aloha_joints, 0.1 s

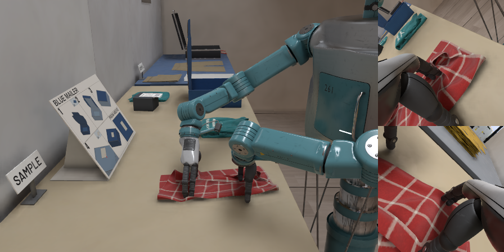R joints 61 20 -61 67 72 -55 -32, 576 -66 14, 0 1 -100, 44 90 1, 96, tips 15 -12 123, 21 105 124, 4 107 125. L joints 59 18 -67 80 85 -73 -64, 437 10 15, 0 0 -100, 38 93 0, 96, tips 15 12 123, 21 -104 125, 3 -108 125. Torso joints 297. Base. Camera 829 747 503, -27 -90 -34, -95 30 -2
[1.034, 0.320, -1.165, 1.390, 1.492, -1.274, -1.109, 1.00, 0.015, 0.012, 0.123, 0.021, -0.104, 0.125, 0.003, -0.108, 0.125, 1.067, 0.350, -1.062, 1.162, 1.258, -0.967, -0.557, 1.00, 0.015, -0.012, 0.123, 0.021, 0.105, 0.124, 0.004, 0.107, 0.125, 0.297, 0.000, 0.000, 0.000]

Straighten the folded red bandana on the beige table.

[1.033, 0.338, -1.160, 1.391, 1.496, -1.282, -1.123, 1.00, 0.015, 0.012, 0.123, 0.021, -0.106, 0.124, 0.004, -0.105, 0.125, 1.069, 0.345, -1.065, 1.151, 1.258, -0.971, -0.558, 1.00, 0.015, -0.012, 0.123, 0.021, 0.106, 0.124, 0.004, 0.106, 0.125, 0.297, 0.000, 0.000, 0.000]
